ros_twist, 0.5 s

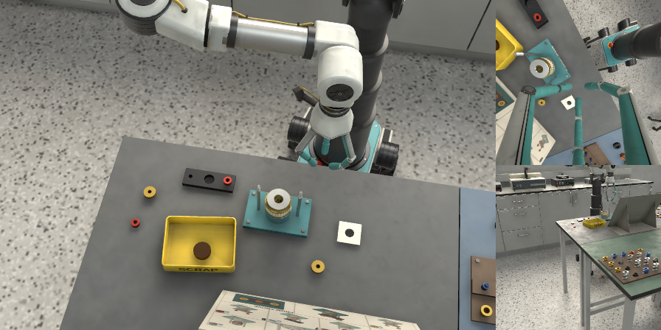R 374 -6 938, 0 0 -100, -63 78 0, 30, tips 0 -22 199, 18 11 199, -18 11 199. Base. Camera 1030 62 2065, -46 -17 -87, -33 94 -1

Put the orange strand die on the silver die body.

twist: {linear: {x: -0.001, y: 0.001, z: 0.000}, angular: {x: 0.00, y: 0.00, z: 0.00}}
gripper: {position: 0.030}
thumb: {thumb_x: 0.000, thumb_y: 0.000, thumb_z: 0.000}
index: {index_x: 0.000, index_y: 0.000, index_z: 0.000}
middle: {middle_x: 0.000, middle_y: 0.000, middle_z: 0.000}
cmd_vel: {linear: {x: -0.189, y: 0.144}, angular: {z: 0.000}}
